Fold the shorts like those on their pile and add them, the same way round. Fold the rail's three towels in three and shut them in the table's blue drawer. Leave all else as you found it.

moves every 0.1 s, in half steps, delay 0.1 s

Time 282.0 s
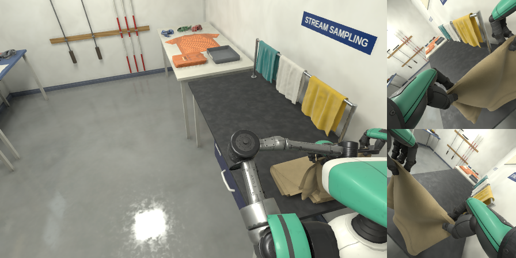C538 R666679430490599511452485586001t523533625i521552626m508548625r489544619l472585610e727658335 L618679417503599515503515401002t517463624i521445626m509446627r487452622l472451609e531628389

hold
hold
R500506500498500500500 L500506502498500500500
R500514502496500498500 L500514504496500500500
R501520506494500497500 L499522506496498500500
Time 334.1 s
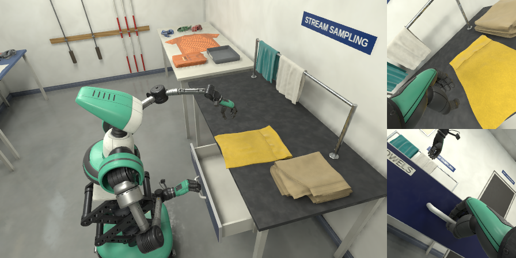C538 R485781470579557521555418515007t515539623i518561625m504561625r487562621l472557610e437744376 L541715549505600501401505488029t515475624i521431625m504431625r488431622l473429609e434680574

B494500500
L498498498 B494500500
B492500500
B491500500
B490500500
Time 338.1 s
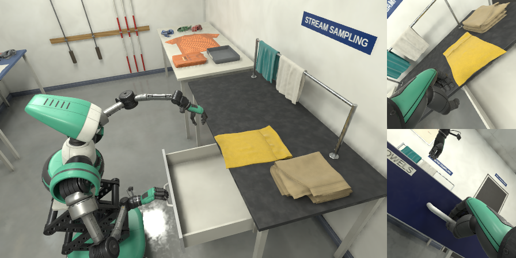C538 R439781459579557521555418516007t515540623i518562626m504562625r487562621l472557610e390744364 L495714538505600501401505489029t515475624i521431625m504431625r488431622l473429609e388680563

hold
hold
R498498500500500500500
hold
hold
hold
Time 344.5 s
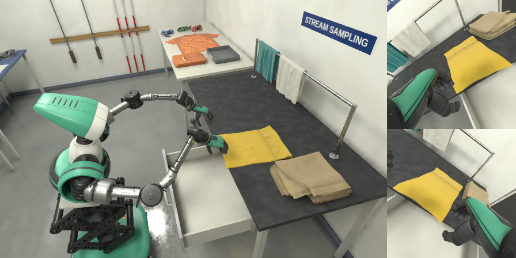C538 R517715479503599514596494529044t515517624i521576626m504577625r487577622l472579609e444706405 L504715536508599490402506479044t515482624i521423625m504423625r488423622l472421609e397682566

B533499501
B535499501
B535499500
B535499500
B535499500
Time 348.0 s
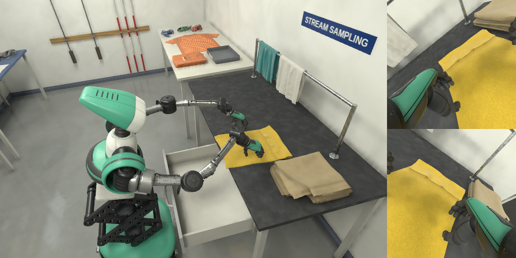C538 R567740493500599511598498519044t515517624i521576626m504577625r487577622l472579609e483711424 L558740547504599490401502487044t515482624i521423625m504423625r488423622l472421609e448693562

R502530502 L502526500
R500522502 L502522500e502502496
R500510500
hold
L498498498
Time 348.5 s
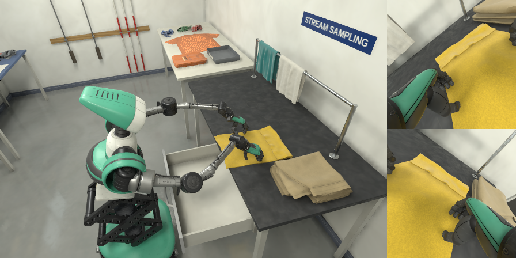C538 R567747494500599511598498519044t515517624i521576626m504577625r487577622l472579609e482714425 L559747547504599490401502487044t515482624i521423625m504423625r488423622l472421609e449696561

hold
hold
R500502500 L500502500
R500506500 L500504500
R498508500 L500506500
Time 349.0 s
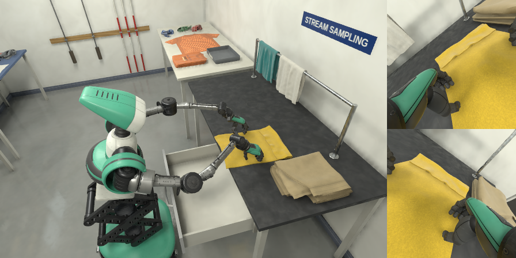C538 R567747494500599511598498519044t515517624i521576626m504577625r487577622l472579609e482714425 L559747547504599490401503487044t515482624i521423625m504423625r488423622l472421609e449696561

R498508500 L498506500
R500506500 L498506498
R500506502 L500506498
R500506502 L500506498
R500508500 L500506500
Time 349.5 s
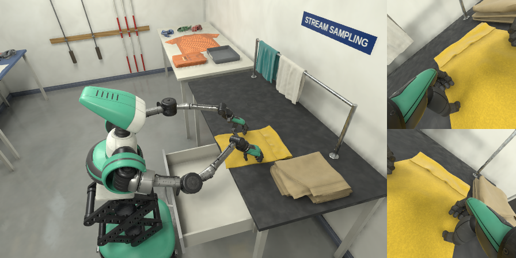C538 R567749494500599511598498519044t515517624i521576626m504576625r487577622l472579609e482715425 L559748547504599490401503487044t515482624i521423625m504423625r488423622l472421609e449696561

R500508500 L500508500
L500508500t500501500
Rr501500500
Rm500500501
Rt499501500 Lt499502501
hold
Rt500503500i500497500m500497500r500497500l500496500 Lt500499500i500502500m500502500r500503500l500504500
Rt500505500i500494500m500495500r500495500l500493500 L502508500t500496500i500505500m500505500r500505500l500506500
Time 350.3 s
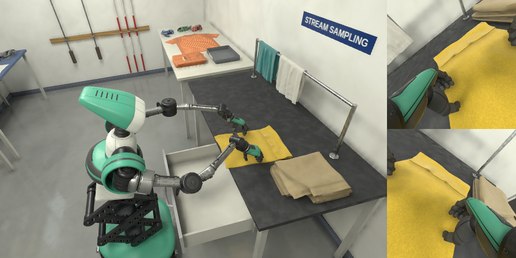C538 R567749494501599511598497519044t515517624i521576626m504576625r488577622l472579609e482715425 L559749547504599490401503487044t515482624i521423625m504423625r488423622l472421609e449697561

Rr500495500 Lt500496500r500505500l500506500
R500510500t500504500i500494500m500495500r500495500l500494500 Li500504500m500504500r500506500l500506500
Rt500504500i500494500m500496500r500495500l500495500 Lt500496500i500504500m500504500r500506500l500505500
Rt500504500i500494500m500496501r500495500l500495500 Lt500496500i500504500m500504500r500506500l500505500
Rt500505500i500494500m500496501r500495500l500495500 Lt500495500i500504500m500504500r500506500l500505500
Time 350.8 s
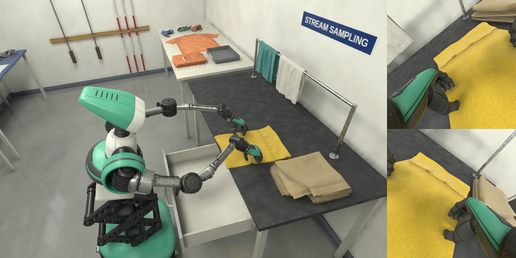C538 R567749494501599511598497519033t515521624i521568626m504570625r488570622l472570609e482715425 L559749546504599490401503487035t515479624i521429625m504429625r488431622l472430609e449697560

Rt500505500i500493500m500496501r500495500l500495500 Lt500495500i500504500m500504500r500506500l500505500
Rt500505500i500493500m500495500r500495500l500495500 Lt500495500i500504500m500504501r500506500l500505500
Rt500505500i500493499m500495500r500495500l500495500 Lt500495500i500505500m500504501r500506500l500505500
Rt499506500i500492499m500495500r500495500l500496500 Lt500494500i500505500m500504500r500506499l500504500
Rt499506500m500496501r500495500l500496500 Lt500494500i500505500m500505500r500506499l500504500
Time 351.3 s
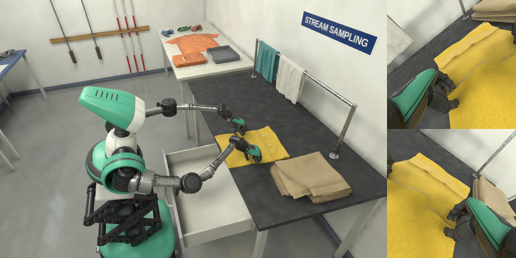C538 R567749494501599511598497519019t516527625i521559626m504562625r488562622l472562609e482715425 L559749546504599490401503487024t515474625i521436625m504435625r488440622l472438609e449697560

Rt499506500i500494500m500496501r500495500l501496500 Lt500494500i500505500m500505500r500506500l500504500
Rt500507500i500494500m500496501r500495500l501496500 Lt500494500i500505500m500505500l500505500
Rt500507499i500494499m500495500r500494500l500496500 Lt500494500i500505500m500505500r500505500l500505500
R500510500t500509499i500494498m500494500r500494500l500496500 L500510502t500493499i500505500m500505500r500506500l501505500
Rt500512497i499494498m500497499r500493500l500494500 Lt500492499i500506500m500505500l501505500
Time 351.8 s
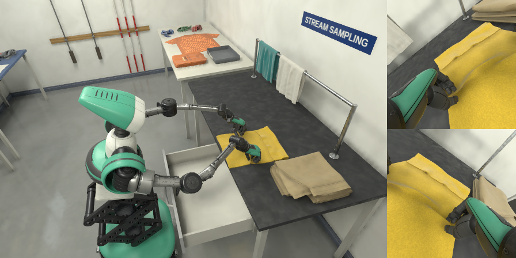C538 R567749494501599511598497519007t515532626i521551626m504557626r488554622l473555609e482715425 L559749546504599490401503487009t515467625i521443626m504442625r488449622l472445609e449697560

Rt502528489i498486494m500494496 Lt499494500i500506500m500505500l500504500
Rt505542479i497478489m501489494 Lt499497499i500507498m500506499
Rt505544476i497476488m501489495 L502510502i500505498m500506499
Li500502499m500507499
Ri497475487 Lt499494499i500502500m500504500
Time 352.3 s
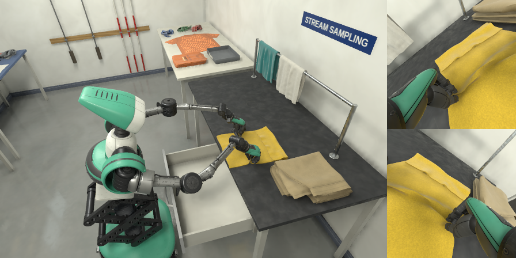C538 R567749494501599511598497519000t516537625i521550626m505551623r488548622l472549609e482715425 L559749546504599490401503487004t516468626i521450625m504448626r488453622l472451609e449697561

Rm500492496 Lt501478493i499510496m501504497
Lt503463484i497518491m501507494
Rt505542476 Lt505455475i496525487m501511493
R502510498 L500508500
hold
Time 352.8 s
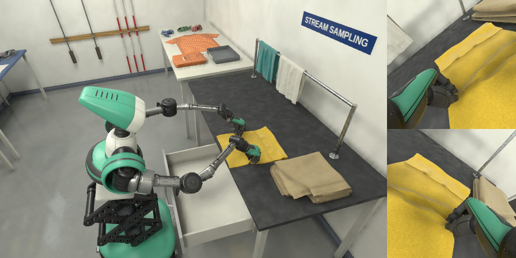C538 R567749494501599511598497519000t516537625i521550625m504550623r488548622l472549609e482715425 L559749547504599490401503487000t517464625i522450625m504450624r488453622l472451609e449697561

hold
L500510502
hold
Lt505457476
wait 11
R500502498 L500502502
R500492498 L498492502
R500480498 L498480502
R498468500 L496468500
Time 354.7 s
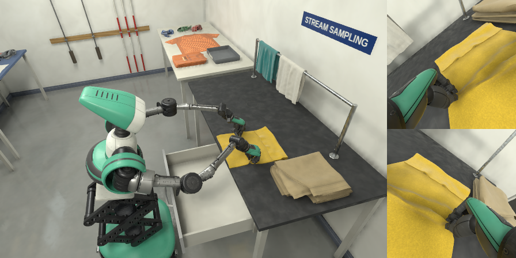C538 R567749494500599511598498519000t516537625i521550626m504550623r488548622l472549609e482715425 L559748546504599490401503487000t516463625i522450626m503451624r488453622l472451609e448697561

R496462500 L494462499
R496460498 L494460499500500502500
R498458498498500502500 L496460500
R498460500 L498460500
R498464500 L496462500
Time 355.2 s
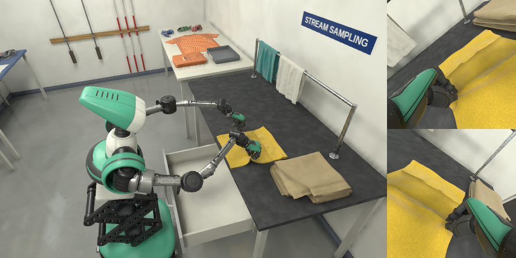C538 R567739493500599510598498519000t516537625i521550626m504550623r488547622l472549609e483711425 L558739546503599490401502487000t516463625i522450626m503451624r488453622l472451609e448693562

R498466500 L496466500
R498470500 L496472500
R498476500 L498476500
R498486500 L498486500
hold
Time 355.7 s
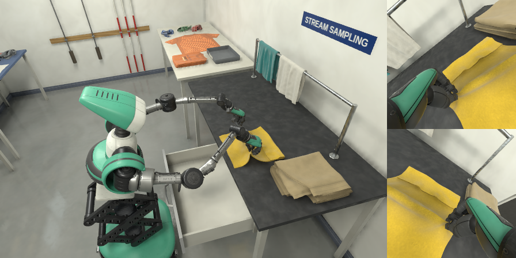C538 R567731493499599510598499519000t516537625i521550626m504550623r488547622l472549609e484707426 L557731546503599490401502487000t516463625i522450626m503451624r488453622l472451609e448689563

hold
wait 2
R498486500500500498500 L498484500
R498470500 L498470500500498498500
R498458498502500496500 L496456498500498496500e493476507
R498454498502498496500 L496454498501498494500
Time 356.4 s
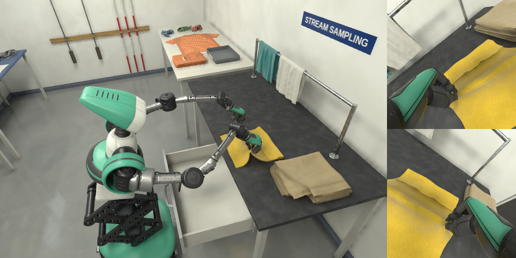C538 R566728493500599510598498519000t516537625i521550626m504550623r488547622l472549609e484706426 L557727546503599490401502487000t516463625i522450626m503451624r488453622l472451609e447688563

R496450498501498494500 L494448499501498494500
R494446497501498494500 L494446499500496496500
R494442497501498494500 L492442499500496496500
R494440497501498494500e503472494 L490438497501498494500
R492436497503498494500 L488436497501498492500
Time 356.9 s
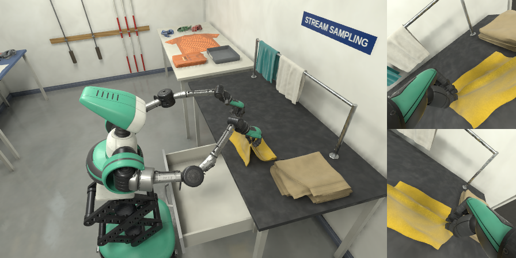C538 R566715493505599511598493521000t516537625i521550626m504550623r488547622l472549609e485702425 L556714546508599491401507484000t516463625i522450626m503451624r488453622l472451609e446682565

R490434497503498494500 L488434497501498492500
R488432497503498494500 L486436496501496494500
R489432495501500492500 L484432496501496494500
R487428492501498492500 L481428494501496494500e485466506
R483424492503498492500 L477422491501496492500e485462506
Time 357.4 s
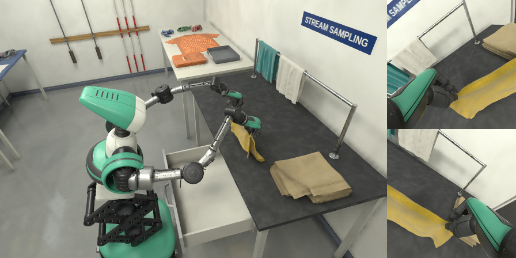C538 R564698492511599513597487522000t516537625i521550626m504550623r488547622l472549609e486695424 L553697545515599492403513482000t516463625i522450626m503451624r488453622l472451609e443676568

R477416487503498492500 L471416486501496492500
R472414484501498492500 L466414484503496492500
R468416482501498492500 L460414481503496492500
R462422479503496494500 L457422477501496492500
R458434477503496494500 L453436474501496494500
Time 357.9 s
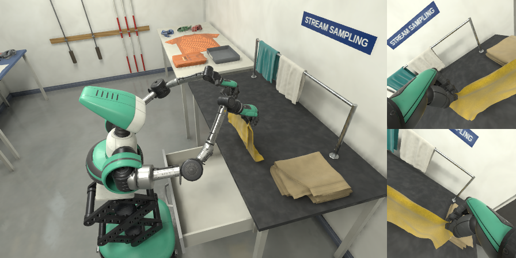C538 R558677489517597515595479523000t516537625i521550626m504550623r488547622l472549609e486687422 L546676542522597494404520479000t516463625i522450626m503451624r488453622l472451609e438667569

R457448475501498492500e500488470 L451448474501496494500e474474513
R459468475501498494500 L451468474501498494500e472480519
R457486475 L453486472
R455498472500500500500 L451498472500500500500
R453500470500500500500 L451500470
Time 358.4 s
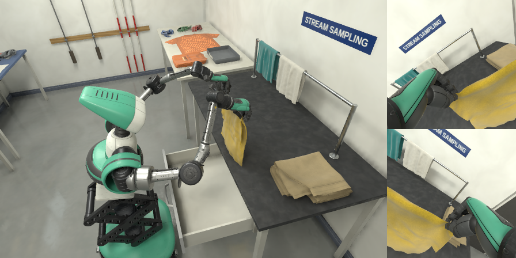C538 R547665483522596517593474525000t516537625i521550626m504550623r488547622l472549609e486686415 L533665535528596496406526476000t516463625i522450626m503451624r488453622l472451609e431662574

R451502470 L450500468
R450502468 L448502465
R448506465 L448506465
R448508465 L448506465e480494512
R448510467e490504448 L450508466e483490508
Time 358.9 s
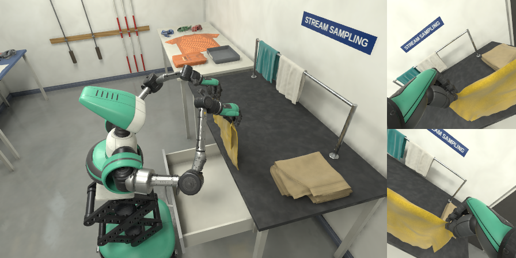C538 R535666475523596517593473525000t516537625i521550626m504550623r488547622l472549609e485691406 L520666527528596496406526476000t516463625i522450626m503451624r488453622l472451609e427662578

R448510467e484490436 L450510466
R450512466e480488433 L452512466
R452514468e479492439 L452512468500500500500
R455516470e477492443 L457516471
R459514473e475490445 L461514473
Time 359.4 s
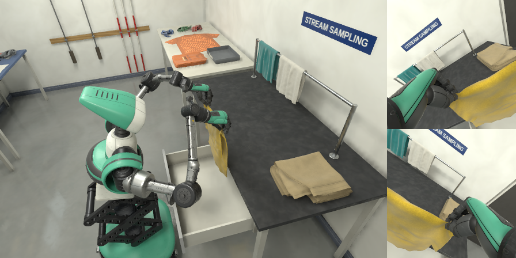C538 R521669466523596517593473525000t516537625i521550626m504550623r488547622l472549609e481690391 L507669518528596496406526476000t516463625i522450626m503451624r488453622l472451609e423660580

R461512475e474490448 L463514473
R466514478e480498463 L468514478
R479508487500500500500 L482506486
hold
hold
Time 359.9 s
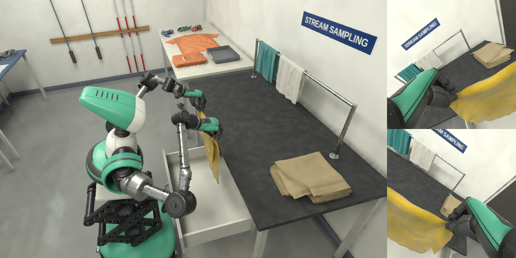C538 R512673460522596517593474525000t516537625i521550626m504550623r488547622l472549609e476689381 L499672512528596496407526476000t516463625i522450626m503451624r488453622l472451609e422660580

R500498500 L500500502
hold
hold
hold
hold
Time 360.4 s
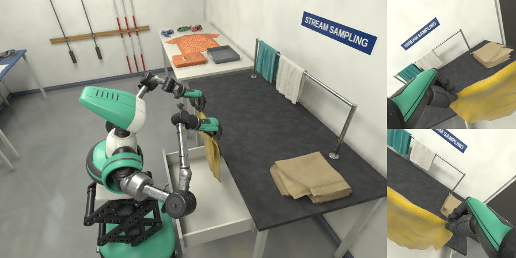C538 R512673460522596517593474525000t516537625i521550626m504550623r488547622l472549609e476689381 L499672512528596496406526476000t516463625i522450626m503451624r488453622l472451609e422660580

hold
hold
hold
hold
hold
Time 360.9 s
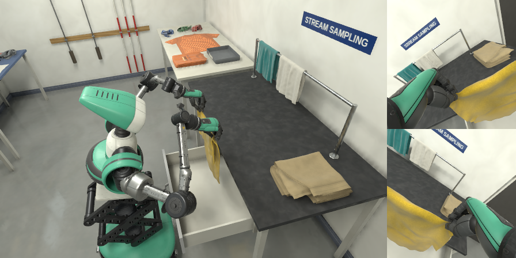C538 R513673460522596517593474525000t516537625i521550626m504550623r488547622l472549609e476689381 L499672512528596496406526476000t516463625i522450626m503451624r488453622l472451609e422660580

hold
hold
hold
hold
hold
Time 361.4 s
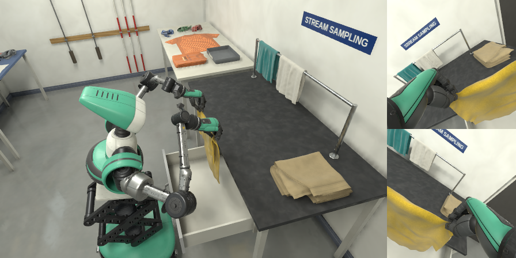C538 R513673460522596517593474525000t516537625i521550626m504550623r488547622l472549609e476689381 L499672512528596496406526476000t516462625i522450626m503451624r488453622l472451609e422660580

hold
hold
hold
hold
hold
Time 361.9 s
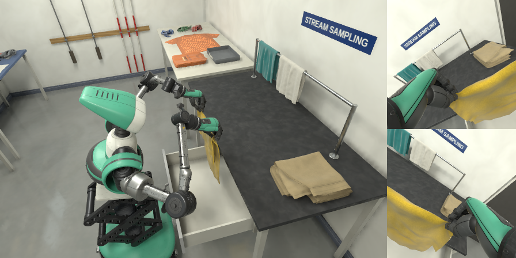C538 R513673460522596517593474525000t516537625i521550626m504550623r488547622l472549609e476689381 L499672512528596496406526476000t516462625i522450626m503451624r488453622l472451609e422660580

hold
hold
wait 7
B494500499
B480499498
B465499497
